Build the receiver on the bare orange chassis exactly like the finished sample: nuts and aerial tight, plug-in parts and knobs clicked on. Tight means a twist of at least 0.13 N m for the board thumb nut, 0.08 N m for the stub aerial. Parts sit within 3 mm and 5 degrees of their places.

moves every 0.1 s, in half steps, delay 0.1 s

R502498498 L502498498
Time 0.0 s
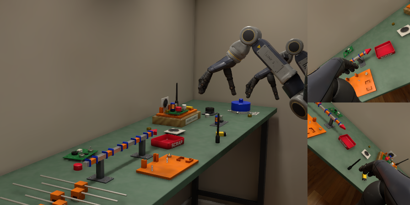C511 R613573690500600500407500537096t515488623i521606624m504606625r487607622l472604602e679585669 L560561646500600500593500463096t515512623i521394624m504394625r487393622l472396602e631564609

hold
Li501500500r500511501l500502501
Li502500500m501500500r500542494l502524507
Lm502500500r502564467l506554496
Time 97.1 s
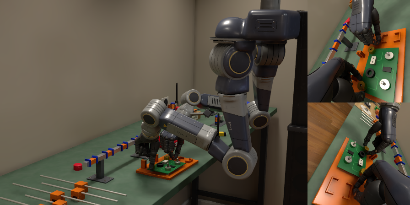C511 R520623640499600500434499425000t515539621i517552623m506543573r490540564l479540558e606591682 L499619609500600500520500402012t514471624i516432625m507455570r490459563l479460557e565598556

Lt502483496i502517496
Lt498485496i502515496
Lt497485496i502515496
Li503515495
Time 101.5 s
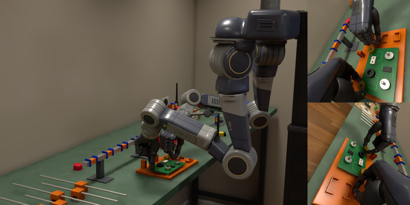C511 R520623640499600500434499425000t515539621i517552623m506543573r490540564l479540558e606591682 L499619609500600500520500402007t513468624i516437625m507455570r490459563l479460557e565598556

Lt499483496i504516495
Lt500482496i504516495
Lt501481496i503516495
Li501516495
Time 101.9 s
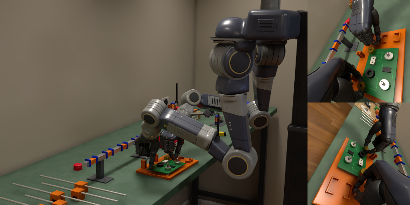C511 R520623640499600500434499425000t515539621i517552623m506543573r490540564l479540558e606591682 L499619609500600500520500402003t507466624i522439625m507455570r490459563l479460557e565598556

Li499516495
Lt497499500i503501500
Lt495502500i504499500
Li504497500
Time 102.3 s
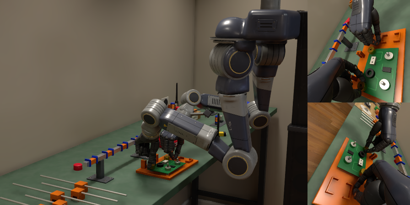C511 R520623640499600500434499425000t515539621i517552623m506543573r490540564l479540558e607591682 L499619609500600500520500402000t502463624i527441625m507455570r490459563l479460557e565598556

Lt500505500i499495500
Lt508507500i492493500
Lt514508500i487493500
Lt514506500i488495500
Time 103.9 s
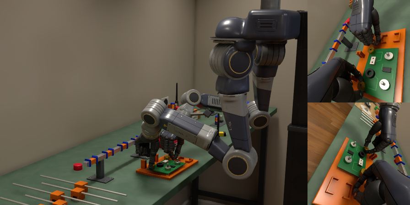C511 R520623640499600500434499425000t515539621i517552623m506543573r490540564l479540558e606591682 L499619609500600500520500402003t506465624i523439625m507455570r490459563l479460557e565598556

Lt497497500i503503500
Lt495500500i504500500
Lt495502500i504498500
Lt498504500i501496500
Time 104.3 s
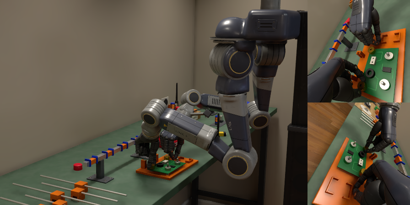C511 R520623640499600500434499425000t515539621i517552623m506543573r490540564l479540558e607591682 L499619609500600500520500402000t501463624i528441625m507455570r490459563l479460557e565598556

Lt505507500i495493500
Lt512508500i488493500
Lt515506500i486495500
Lt511501499i491500499
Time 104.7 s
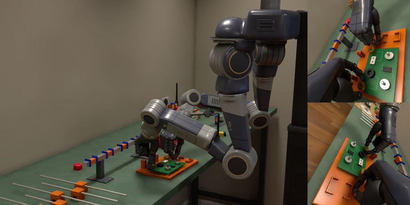C511 R520623640499600500434499425000t515539621i517552623m506543573r490540564l479540558e606591682 L499619609500600500520500402011t507470625i521433625m507455570r490459563l479460557e565598556

Lt506493498i497507498
Lt502486497i501515497
Lt501483496i502516497
Lt498485496i502515496
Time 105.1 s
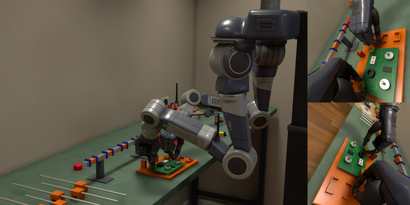C511 R520623640499600500434499425000t515539621i517552623m506543573r490540564l479540558e606591682 L499619609500600500520500402007t515468624i515436625m507455570r490459563l479460557e565598556

Lt498485496i503515496
Lt498484496i504515495
hold
Lt499482496i504516495
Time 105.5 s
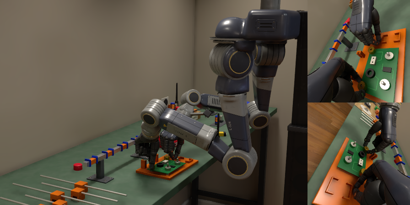C511 R520623640499600500434499425000t515539621i517552623m506543573r490540564l479540558e606591682 L499619609500600500520500402006t511468624i517437625m507455570r490459563l479460557e565598556

Lt500482496i503516495
Lt501481496i502516495
Li500516495
Lt505483497i499516495
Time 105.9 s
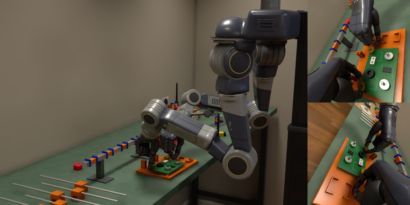C511 R520623640499600500434499425000t515539621i517552623m506543573r490540564l479540558e607591682 L499619609500600500520500402001t505464624i524440625m507455570r490459563l479460557e565598556

Lt497499500i504501500
Lt495502500i505499500
Lt496503500i503497500
Lt502506500i498494500
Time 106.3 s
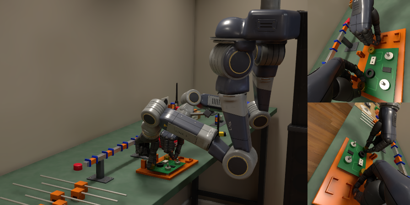C511 R520623640499600500434499425000t515539621i517552623m506543573r490540564l479540558e607591682 L499619609500600500520500402001t500464624i529440625m507455570r490459563l479460557e565598556

Lt509508500i491492500
Lt515507500i487493500
Lt513504500i489497500
Lt508497499i494504499
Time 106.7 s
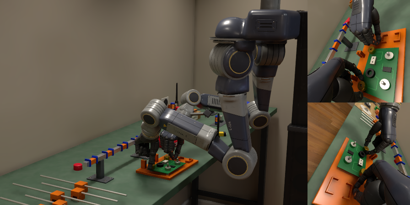C511 R520623640499600500434499425000t515539621i517552623m506543573r490540564l479540558e606591682 L499619609500600500520500402012t511471624i519432625m507455570r490459563l479460557e565598556

Lt503488497i499512497
Lt502483496i502517496
Lt498484496i503515496
hold
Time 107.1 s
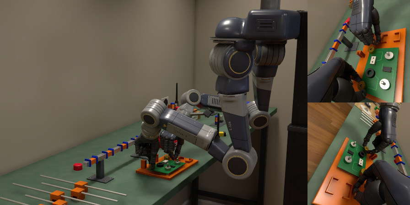C511 R520623640499600500434499425000t515539621i517552623m506543573r490540564l479540558e606591682 L499620609500600500520500402007t515468624i515437625m507455570r490459563l479460557e565598556

Lt497485495i503515495
Lt499484495i503515495
Lt499483496i503516495
Lt500482496i503516495
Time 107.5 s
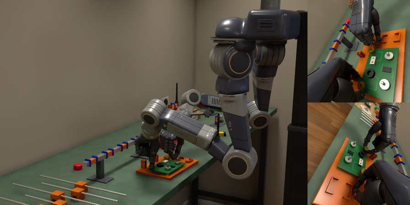C511 R520623640499600500434499425000t515539621i517552623m506543573r490540564l479540558e606591682 L499619609500600500520500402006t510467624i519437625m507455570r490459563l479460557e565598556

Lt501482496i502516495
Lt502482496i501516495
Lt504482497
Lt497498500i503502500
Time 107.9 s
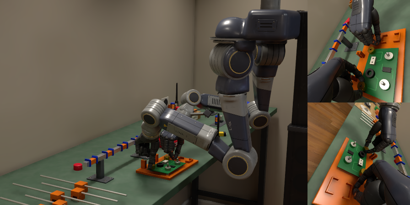C511 R520623640499600500434499425000t515539621i517552623m506543573r490540564l479540558e607591682 L499619609500600500520500402001t504464624i525440625m507455570r490459563l479460557e565598556

Lt495501500i504499500
Lt495502500i504498500
Lt499504500i500496500
Lt507507500i494493500
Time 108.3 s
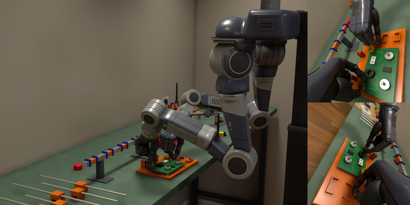C511 R520623640499600500434499425000t515539621i517552623m506543573r490540564l479540558e607591682 L499619609500600500520500402002t499464624i529440625m507455570r490459563l479460557e565598556

Lt513508500i488493500
Lt514506500i487495500
Lt510500499i492501499
Lt505491498i498509498
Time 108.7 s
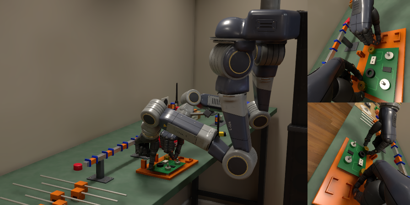C511 R520623640499600500434499425000t515539621i517552623m506543573r490540564l479540558e606591682 L499619609500600500520500402013t513472625i517432625m507455570r490459563l479460557e565598556

Lt502484496i501516496
Lt498484496i502516496
hold
Lt498485496i503515496
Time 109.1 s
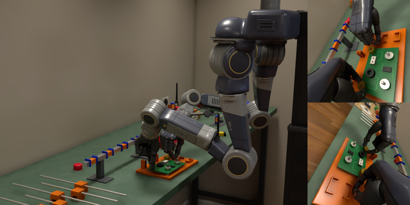C511 R520623640499600500434499425000t515539621i517552623m506543573r490540564l479540558e606591682 L499619609500600500520500402007t514468624i515437625m507455570r490459563l479460557e565598556

Lt499484496i504515496
Lt499483495
Lt499482496i504516495
Lt500482496i503516495
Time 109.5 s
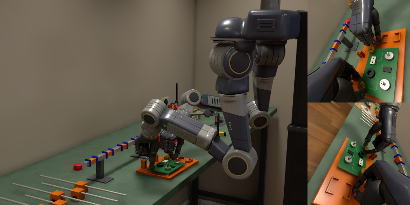C511 R520623640499600500434499425000t515539621i517552623m506543573r490540564l479540558e606591682 L499619609500600500520500402006t510467624i519437625m507455570r490459563l479460557e565598556

Lt501481497i502516495
Li500516495
Lt497497500i503503500
Lt496500500i504500500
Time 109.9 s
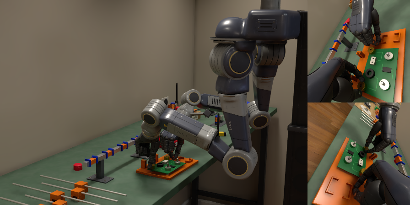C511 R520623640499600500434499425000t515539621i517552623m506543573r490540564l479540558e607591682 L499619609500600500520500402000t503463624i525441625m507455570r490459563l479460557e565598556

Lt495502500i505498500
Lt498503499i502497499
Lt504506500i497494500
Lt511508500i490493500
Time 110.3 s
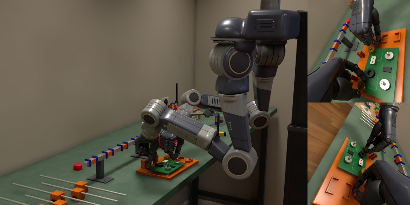C511 R520623640499600500434499425000t515539621i517552623m506543573r490540564l479540558e607591682 L499620609500600500520500402003t499465624i529439625m507455570r490459563l479460557e565598556

Lt515507500i486494500
Lt512503499i489498499
Lt507495499i495506499
Lt503487497i501514497
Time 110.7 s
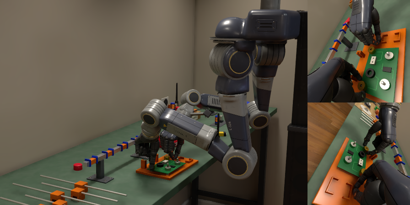C511 R520623640499600500434499425000t515539621i517552623m506543573r490540564l479540558e606591682 L499619609500600500520500402012t515471624i515433625m507455570r490459563l479460557e565598556

Lt501483496i502517496
Lt498485496
Lt498485496i503515496
Lt498485496
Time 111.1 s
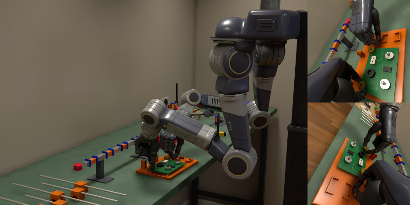C511 R520623640499600500434499425000t515539621i517552623m506543573r490540564l479540558e606591682 L499619609500600500520500402007t514468624i515437625m507455570r490459563l479460557e565598556

Lt498484495i504515495
Lt499483496i504516495
Lt500482496i504516495
Lt501481496i503516495
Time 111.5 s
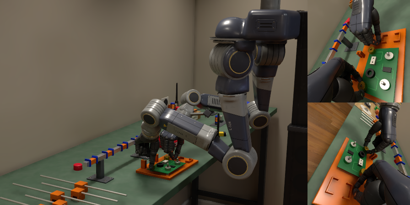C511 R520623640499600500434499425000t515539621i517552623m506543573r490540564l479540558e606591682 L499619609500600500520500402005t509467624i520438625m507455570r490459563l479460557e565598556

Lt502482497i500516495
Lt504483497
Lt497499500i503501500
Lt495501500i505499500
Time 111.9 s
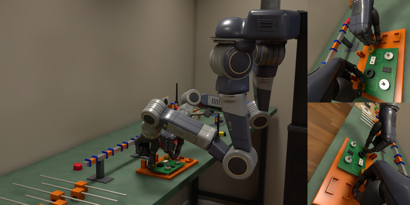C511 R520623640499600500434499425000t515539621i517552623m506543573r490540564l479540558e607591682 L499619609500600500520500402000t503463624i525441625m507455570r490459563l479460557e565598556

Lt496502500i505498500
Lt501505500i500495500
Lt508507500i492493500
Lt514508500i487493500
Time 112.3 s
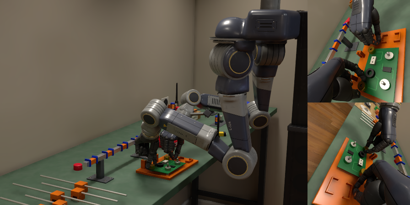C511 R520623640499600500434499425000t515539621i517552623m506543573r490540564l479540558e607591682 L499619609500600500520500402004t501466624i529437625m507455570r490459563l479460557e565598556

Lt514506500i488495500
Lt509499499i493502499
Lt504489498i498511498
Lt501483496i501517496
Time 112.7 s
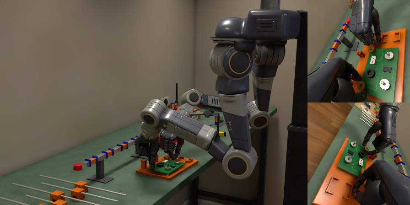C511 R520623640499600500434499425000t515539621i517552623m506543573r490540564l479540558e606591682 L499619609500600500520500402011t515471624i516433625m507455570r490459563l479460557e565598556

Lt497484496i502516496
hold
Li503515495
Lt499484495i504515495
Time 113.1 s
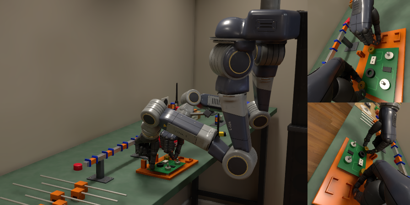C511 R520623640499600500434499425000t515539621i517552623m506543573r490540564l479540558e606591682 L499619609500600500520500402007t513468624i515437625m507455570r490459563l479460557e565598556

Lt499483495i505515495
Lt499482496i504516495
Lt500482496i503516495
Lt502482497i501516495
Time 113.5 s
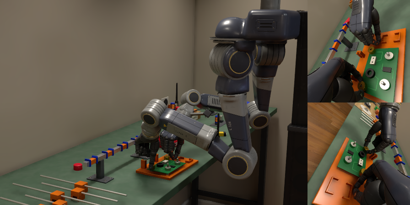C511 R520623640499600500434499425000t515539621i517552623m506543573r490540564l479540558e606591682 L499619609500600500520500402004t507466624i521438625m507455570r490459563l479460557e565598556

Lt504482497i500516495
Lt497497500i503502500
Lt496500500i504500500
Lt495502500i504498500
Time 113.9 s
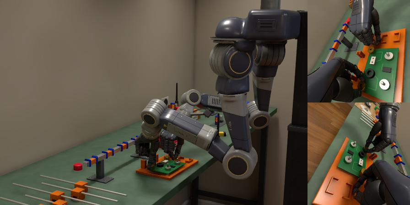C511 R520623640499600500434499425000t515539621i517552623m506543573r490540564l479540558e607591682 L499619609500600500520500402000t502463624i527441625m507455570r490459563l479460557e565598556

Lt499504500i501496500
Lt505507500i495493500
Lt512508500i488493500
Lt514507500i486494500
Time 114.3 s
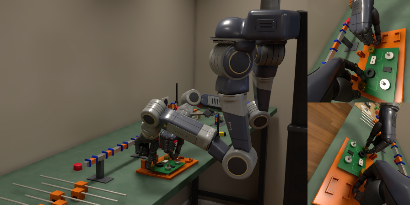C511 R520623640499600500434499425000t515539621i517552623m506543573r490540564l479540558e606591682 L499619609500600500520500402007t503467625i526436625m507455570r490459563l479460557e565598556

Lt511501499i491500499
Lt506493498i497507499
Lt502485496i501515497
Lt501483496i502516496
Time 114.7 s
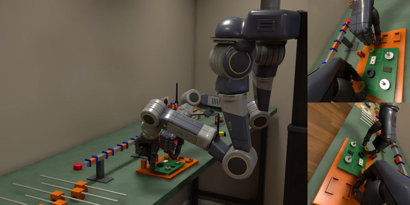C511 R520623640499600500434499425000t515539621i517552623m506543573r490540564l479540558e606591682 L499619609500600500520500402009t515469624i516435625m507455570r490459563l479460557e565598556

Lt498485496i502515496
Lt498485496i503515496
Lt498485496
Lt498484496i504515495
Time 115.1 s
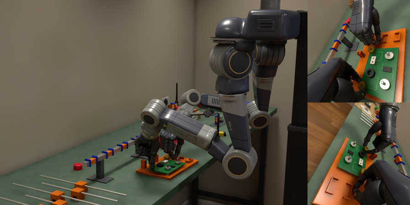C511 R520623640499600500434499425000t515539621i517552623m506543573r490540564l479540558e606591682 L499619609500600500520500402007t512468624i516437625m507455570r490459563l479460557e565598556

Lt499483496i504516495
Lt500482496i504516495
Lt501481496i503516495
Lt503482497i501516495
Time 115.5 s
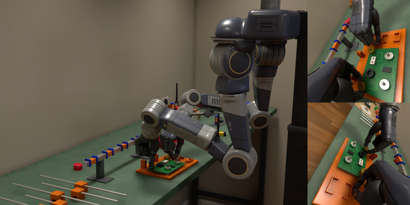C511 R520623640499600500434499425000t515539621i517552623m506543573r490540564l479540558e606591682 L499619609500600500520500402003t507466624i522439625m507455570r490459563l479460557e565598556

Lt504482497i499516495
Lt504490499i499510497
Lt499498500i502503499
Lt495502500i504498500
